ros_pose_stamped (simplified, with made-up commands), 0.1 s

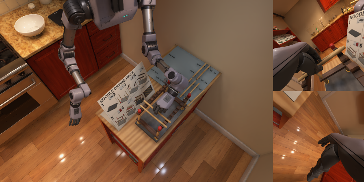R 299 -495 46, -40 -46 -79, 91 -8 -41, 96, tips 15 -12 123, 26 105 124, 5 106 125, -16 106 122, -40 102 103. L 615 -16 240, 10 -32 -94, -30 89 -34, 6, tips 15 -36 124, 21 -58 125, 5 -57 126, -12 -42 56, -28 -39 51. Base. Camera 933 -335 1204, -44 25 -86, 48 88 0
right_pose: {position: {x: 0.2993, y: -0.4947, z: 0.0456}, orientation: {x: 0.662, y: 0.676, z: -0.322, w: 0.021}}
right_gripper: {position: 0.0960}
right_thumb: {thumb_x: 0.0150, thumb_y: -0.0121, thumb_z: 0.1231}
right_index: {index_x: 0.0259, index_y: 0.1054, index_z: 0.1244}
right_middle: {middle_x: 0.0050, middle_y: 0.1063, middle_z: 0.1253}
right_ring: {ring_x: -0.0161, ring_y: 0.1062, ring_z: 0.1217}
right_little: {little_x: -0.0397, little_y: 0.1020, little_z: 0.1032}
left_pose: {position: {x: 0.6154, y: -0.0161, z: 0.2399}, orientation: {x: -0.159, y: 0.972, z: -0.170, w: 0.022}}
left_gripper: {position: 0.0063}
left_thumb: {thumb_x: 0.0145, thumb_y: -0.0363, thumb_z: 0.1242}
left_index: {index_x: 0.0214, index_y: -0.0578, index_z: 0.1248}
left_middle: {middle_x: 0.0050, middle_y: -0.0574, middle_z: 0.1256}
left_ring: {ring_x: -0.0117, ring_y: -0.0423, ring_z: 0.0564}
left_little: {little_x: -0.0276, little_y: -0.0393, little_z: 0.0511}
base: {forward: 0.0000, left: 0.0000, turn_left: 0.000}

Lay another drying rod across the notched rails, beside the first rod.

right_pose: {position: {x: 0.2994, y: -0.4946, z: 0.0456}, orientation: {x: 0.662, y: 0.676, z: -0.322, w: 0.021}}
left_pose: {position: {x: 0.6145, y: -0.0162, z: 0.2359}, orientation: {x: -0.156, y: 0.973, z: -0.166, w: 0.037}}
left_gripper: {position: 0.0000}
left_thumb: {thumb_x: 0.0170, thumb_y: -0.0565, thumb_z: 0.1165}
left_index: {index_x: 0.0204, index_y: -0.0483, index_z: 0.1211}
left_middle: {middle_x: 0.0050, middle_y: -0.0465, middle_z: 0.1204}
left_ring: {ring_x: -0.0115, ring_y: -0.0419, ring_z: 0.0566}
left_little: {little_x: -0.0272, little_y: -0.0390, little_z: 0.0519}
base: {forward: -0.0001, left: -0.0001, turn_left: 0.000}
